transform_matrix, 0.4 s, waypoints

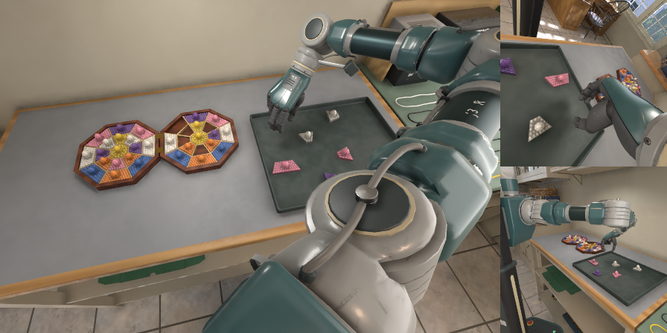R 336 -441 881, 1 0 -100, 0 100 0, 37, tips 15 21 125, 24 72 126, 6 73 126, -10 40 66, -21 40 59. Base. Head -46 57. Camera 100 -56 1343, 37 -39 -84, -72 -69 0
matrix: -1.000 0.000 0.015 0.336 0.000 1.000 0.001 -0.441 -0.015 0.001 -1.000 0.881; gripper: 0.037; thumb: 0.015 0.021 0.125; index: 0.024 0.072 0.126; middle: 0.006 0.073 0.126; ring: -0.010 0.040 0.066; little: -0.021 0.040 0.059
base: 0.000 0.000 0.000
head: -0.804 0.999

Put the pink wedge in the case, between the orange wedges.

matrix: -0.883 -0.470 0.006 0.194 -0.470 0.883 0.000 -0.508 -0.006 -0.003 -1.000 0.865; index: 0.024 0.073 0.126; ring: -0.010 0.041 0.066
head: -0.803 0.998
